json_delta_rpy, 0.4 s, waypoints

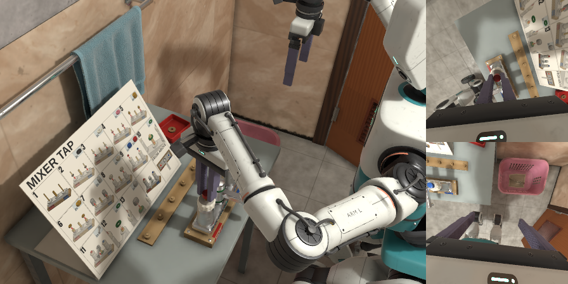R 389 -86 269, 0 0 -100, 0 -100 0, 128. L 444 353 155, 0 0 -100, 97 -23 0, 21. Camera 167 950 942, 30 -66 -69, -89 -45 4

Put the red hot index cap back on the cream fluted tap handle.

{"right": {"position": {"x": -0.1, "y": 0.1, "z": -0.2}}, "left": {"position": {"x": -0.3, "y": 0.2, "z": -4.6}, "rotation": {"roll": 0.1, "pitch": 0.0, "yaw": 0.3}, "grip": 0.00}}
